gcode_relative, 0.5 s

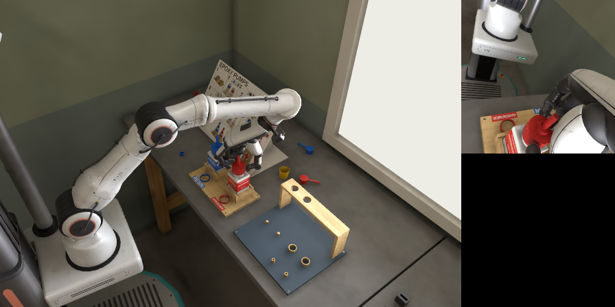R 586 4 953, -10 -8 -99, -84 54 4, 30, tips 23 31 156, 23 102 158, 9 62 104, -14 57 91, -31 57 80. Base. Camera 125 -864 1942, 33 66 -68, 89 -45 -1

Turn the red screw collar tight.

G91 G1 X-1.1 Y-0.9 Z0.3 A-0.2 B-0.3 C45.1 S30.0
M100 (little) 0.1 -0.2 2.0
